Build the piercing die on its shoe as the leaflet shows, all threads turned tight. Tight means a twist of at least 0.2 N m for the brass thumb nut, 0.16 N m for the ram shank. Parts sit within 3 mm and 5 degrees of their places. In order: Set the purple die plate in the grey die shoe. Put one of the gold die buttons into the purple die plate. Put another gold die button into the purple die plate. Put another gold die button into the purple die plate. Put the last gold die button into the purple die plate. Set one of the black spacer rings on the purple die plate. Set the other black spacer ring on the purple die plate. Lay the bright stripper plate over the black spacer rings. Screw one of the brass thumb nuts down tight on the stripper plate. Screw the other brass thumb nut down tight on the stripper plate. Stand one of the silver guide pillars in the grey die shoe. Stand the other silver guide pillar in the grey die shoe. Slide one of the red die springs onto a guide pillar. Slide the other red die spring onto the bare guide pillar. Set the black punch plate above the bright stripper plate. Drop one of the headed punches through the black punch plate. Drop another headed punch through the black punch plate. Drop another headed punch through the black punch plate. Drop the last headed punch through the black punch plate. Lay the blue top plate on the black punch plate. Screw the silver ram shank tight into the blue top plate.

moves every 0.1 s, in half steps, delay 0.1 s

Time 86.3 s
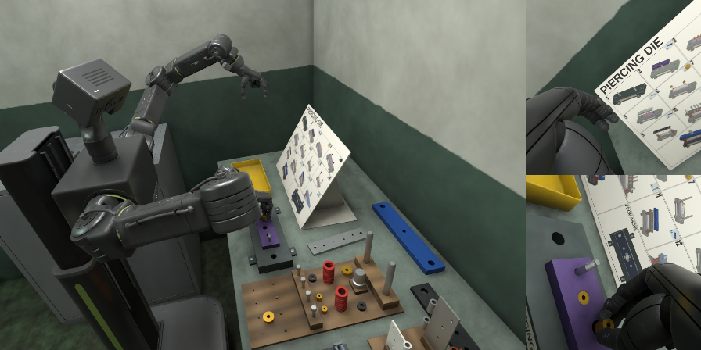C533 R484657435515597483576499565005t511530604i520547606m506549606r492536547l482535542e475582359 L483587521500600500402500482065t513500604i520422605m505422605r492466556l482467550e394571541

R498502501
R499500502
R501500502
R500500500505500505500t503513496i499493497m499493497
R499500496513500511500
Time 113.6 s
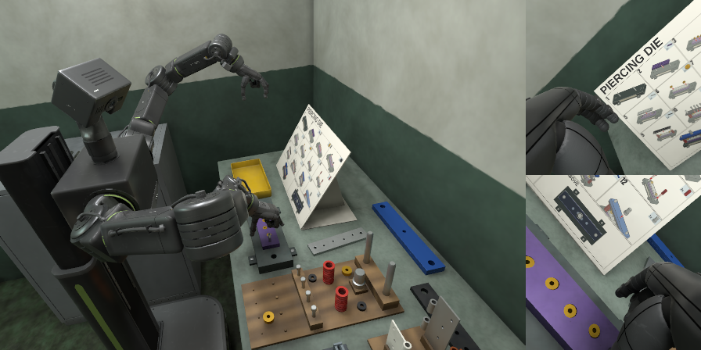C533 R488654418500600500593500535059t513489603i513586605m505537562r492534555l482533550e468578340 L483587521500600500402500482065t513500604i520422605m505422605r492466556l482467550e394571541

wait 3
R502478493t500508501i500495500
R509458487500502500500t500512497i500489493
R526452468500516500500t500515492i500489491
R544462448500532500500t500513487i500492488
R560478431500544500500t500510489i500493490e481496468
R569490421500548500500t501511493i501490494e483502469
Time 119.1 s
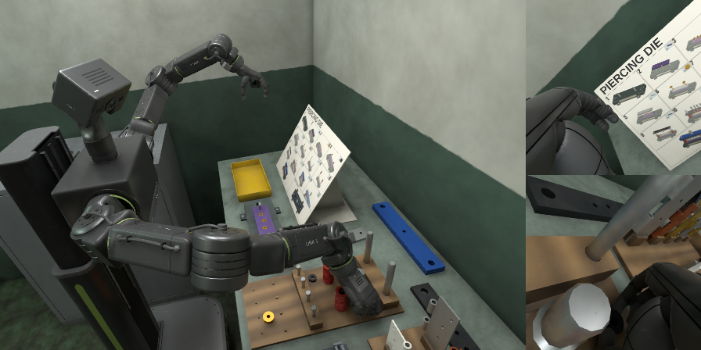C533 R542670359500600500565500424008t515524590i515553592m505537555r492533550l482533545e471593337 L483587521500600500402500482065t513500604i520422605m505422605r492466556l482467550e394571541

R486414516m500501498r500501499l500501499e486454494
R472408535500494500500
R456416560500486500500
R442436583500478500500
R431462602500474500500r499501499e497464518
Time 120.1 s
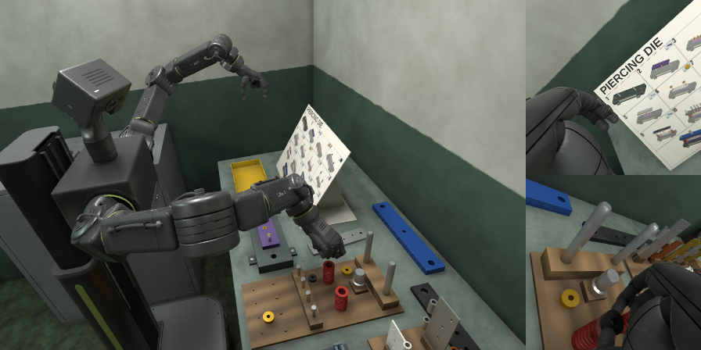C533 R523650389501600500581499441009t515524591i515553592m505538553r491535547l482535543e468574344 L483587521500600500402500482065t513500604i520422605m505422605r492466556l482467550e394571541

R418500616501472502500e503454586
R418498616501474502500e502462591
R418498616501474502500e502470591
R418498616500474500500e497472594
R418498614500474500500e491470600
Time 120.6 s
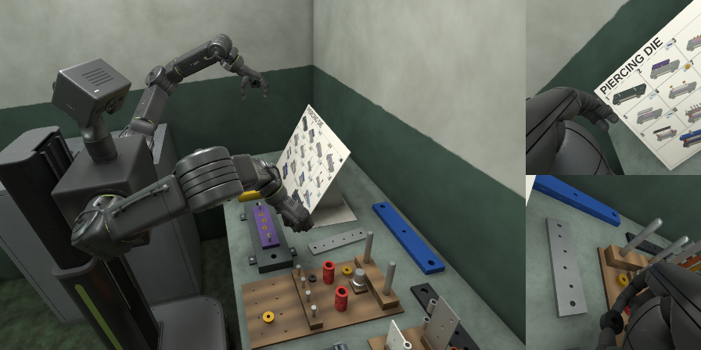C533 R506649413500600500590499457009t515524591i515553592m505538553r491535547l482535543e468566362 L483587521500600500402500482065t513500604i520422605m505422605r492466556l482467550e394571541

R420498614502474499500e487476601
R420498614502474501500e487486595
R420498614501474502500
R421498611501474502500
R433506594501478502500
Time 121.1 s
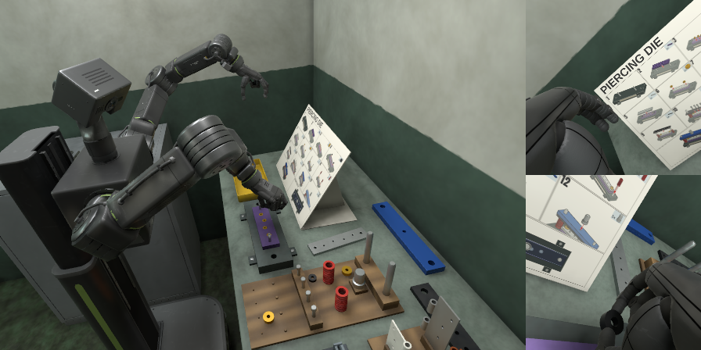C533 R490649437501600499597499475009t515524591i515553592m505538553r491535547l482535543e466563382 L483587521500600500402500482065t513500604i520422605m505422605r492466556l482467550e394571541

R452518565502484501500
R473522537e507526533
R486518516502496499500
R495510505
hold
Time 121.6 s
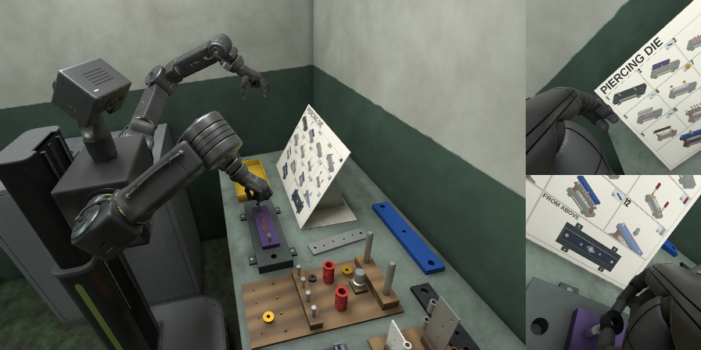C533 R482652449500600500599500483009t515524591i515553592m505538553r491535547l482535543e466567390 L483587521500600500402500482065t513500604i520422605m505422605r492466556l482467550e394571541

hold
hold
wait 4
R499498496
Rt499506498i501493497r500501499
hold
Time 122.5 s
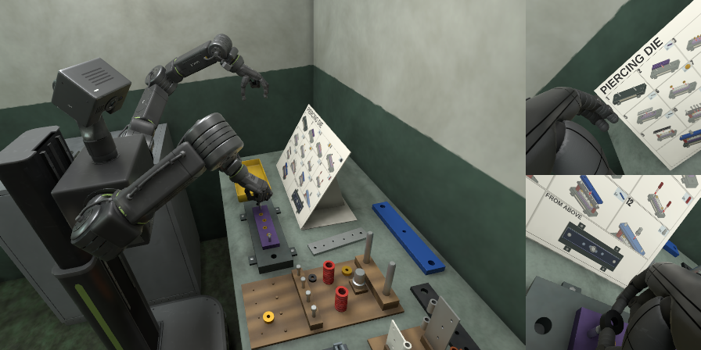C533 R482653449500600500599500483009t514524591i515553592m505538553r491535547l482535543e466567390 L483587521500600500402500482065t513500604i520422605m505422605r492466556l482467550e394571541

hold
R499502496499498502500
R499506496
R499510496499500502500e508516500
R498514499e512522499
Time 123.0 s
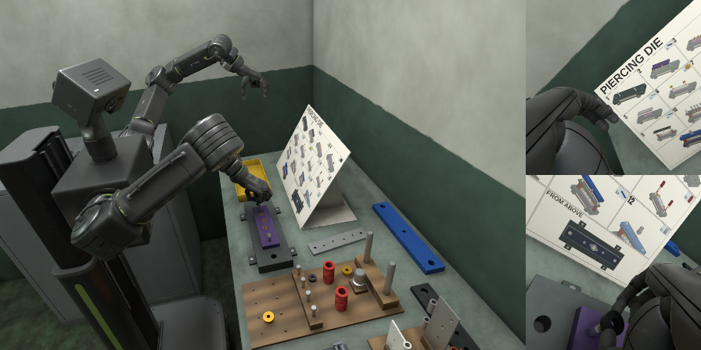C533 R482654449499600499599501484009t513524591i515553592m505538553r491536547l482535543e466568390 L483587521500600500402500482065t513500604i520422605m505422605r492466556l482467550e394571541

R498522499e516532500
R498528499e519536501
R499530498
R499524498
R497516497
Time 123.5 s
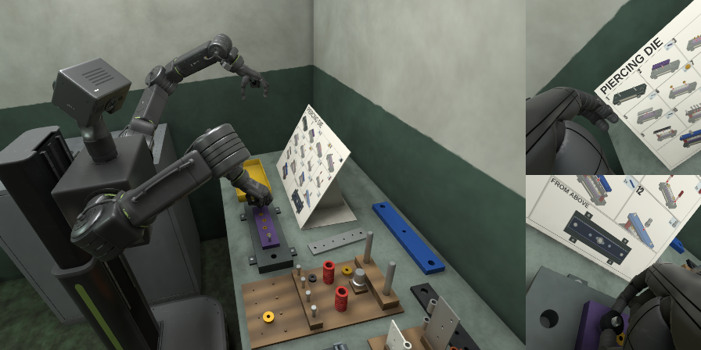C533 R482659449499600499599501484009t513524591i515553592m505538553r491536547l482535543e469574390 L483587521500600500402500482065t513500604i520422605m505422605r492466556l482467550e394571541

hold
hold
hold
R499500498t501504498i501495497
Rt500501499i500498499
R499502498t500499500i500501500
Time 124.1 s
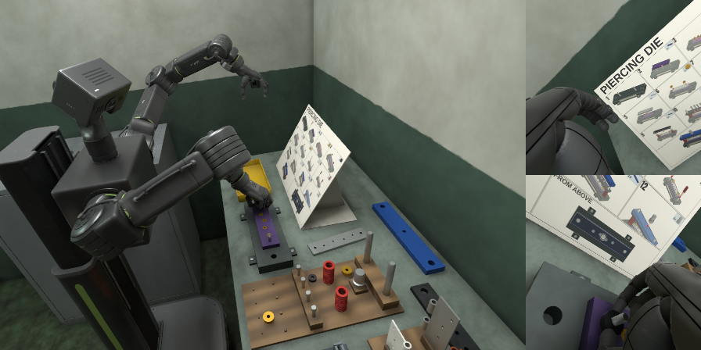C533 R482660449499600499599501484009t514524591i515553591m505538553r491536547l482535543e470574390 L483587521500600500402500482065t513500604i520422605m505422605r492466556l482467550e394571541

R499496496i500501500
R499476496t500498500i500502500e489476497
R502454491500498500500t499497500i499502500e479452491
R505444482500488500500t499494501i499507500m500500501r500499501l500500501e480446472
R511450472500476500500t500495500i499507500m500499505l500499503
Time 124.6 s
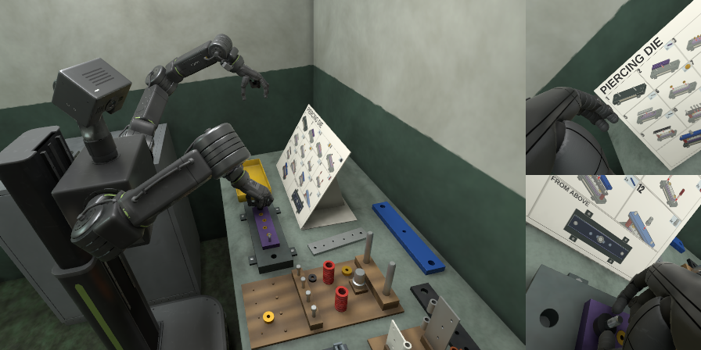C533 R482656448499600499599501484013t513521591i514555592m505538553r491536547l482535543e467569389 L483587521500600500402500482065t513500604i520422605m505422605r492466556l482467550e394571541

R518466462500464500500m500498506r500500504e506482424
R521482457500456500500m500499506r500499503l501499504
R523492450500452500500m500500505r500499506l500500503
R523496448500450500500
R523498448502450499500r500500504l500500501
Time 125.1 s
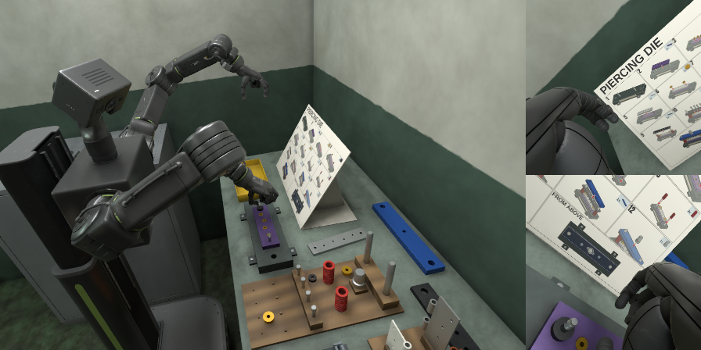C533 R486651440499600499599501512020t513517591i514562592m505536561r491534552l482534548e469566372 L483587521500600500402500482065t513500604i520422605m505422605r492466556l482467550e394571541

R523500448500450500500m500500501r500500502l500500501
R525500447500450500500
R527500447500450500500
R525500447502450499500l501500501e496538397
R525500447502452499500e495554393
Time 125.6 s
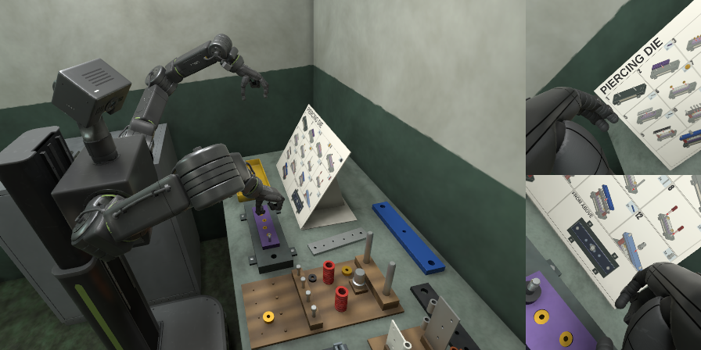C533 R492651430499600498589501546020t513516591i514562592m505536562r492534555l481534549e468569352 L483587521500600500402500482065t513500604i520422605m505422605r492466556l482467550e394571541

R524502445502452499500e492560396
R526502445500452500500l500499500e485554409
R527500447500450500500e481552418
R525500447500450500500l500499500e480552427
R525500447502450499500e478544436
